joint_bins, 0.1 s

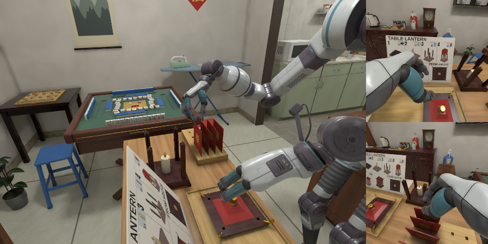R joints 22 36 4 114 57 -75 26, 632 -304 214, 1 52 -86, 100 -1 1, 14, tips 21 41 153, 34 75 155, 9 75 155. L joints 42 45 -39 120 31 -65 78, 663 111 208, 14 -53 -84, -97 -24 -1, 57, tips 22 -20 153, 30 -97 154, 5 -97 154. Torso joints 539. Camera 888 447 576, -22 -87 -44, -97 26 -3

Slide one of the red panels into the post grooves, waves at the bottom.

127 128 129 128 128 128 127 30 128 128 128 128 128 128 128 128 128 128 128 128 128 128 128 128 123 128 128 128 128 128 128 128 128 128 128
